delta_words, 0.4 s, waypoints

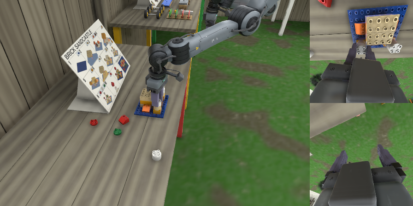R 318 521 1320, 0 100 0, 37 0 93, 94. L 10 595 769, 0 100 0, 43 0 90, 30. Base. Camera 660, 0 62 79, 100 0 0

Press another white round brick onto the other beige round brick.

R right 1 L right 0 tipaway 0 open 15 B500500500
